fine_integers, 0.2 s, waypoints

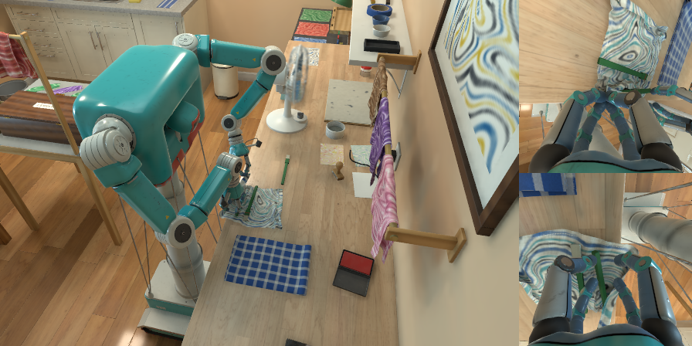R 274 -25 961, 0 1 -100, -71 70 0, 36, tips 0 -25 123, 25 0 124, 0 25 123, -25 0 123. L 272 146 969, 34 -49 -80, 81 -28 51, 0, tips 0 7 122, 7 0 121, 0 -5 120, -6 0 121. Base. Camera 582 -909 2011, -16 71 -69, 98 22 -1
27444,-2547,96125,-12085,28926,75,3631,0,-2465,12317,2482,0,12354,0,2506,12295,-2498,0,12327,27239,14576,96875,21122,13472,315,0,0,736,12201,687,0,12116,0,-537,12004,-601,0,12057,0,0,0

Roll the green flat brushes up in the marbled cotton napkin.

27464,-2599,96149,-12090,28839,101,3636,0,-2467,12312,2491,0,12350,0,2517,12291,-2506,0,12322,27221,14575,96884,21125,13472,317,0,0,-140,11681,-486,0,11448,0,424,11451,488,0,11411,-24,1,0
